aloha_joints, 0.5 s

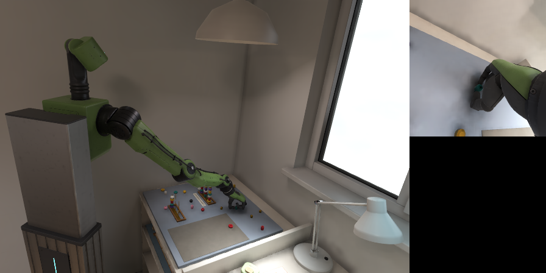R joints 26 35 32 -40 57, 475 -610 775, 1 -2 -100, 38 -93 2, 11, tips 18 28 106, 18 65 108, 7 43 74, -10 40 66. Torso joints 795. Base. Camera -734 -671 1624, 92 21 -33, 25 -97 7
[0.448, 0.618, 0.560, -0.690, 1.001, 0.11, 0.018, 0.028, 0.106, 0.018, 0.065, 0.108, 0.007, 0.043, 0.074, -0.010, 0.040, 0.066, 0.795, 0.000, 0.000, 0.000]

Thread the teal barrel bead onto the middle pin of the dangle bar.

[0.449, 0.618, 0.559, -0.690, 1.001, 0.02, 0.018, 0.032, 0.106, 0.018, 0.056, 0.108, 0.007, 0.043, 0.074, -0.010, 0.040, 0.066, 0.795, 0.000, 0.000, 0.000]
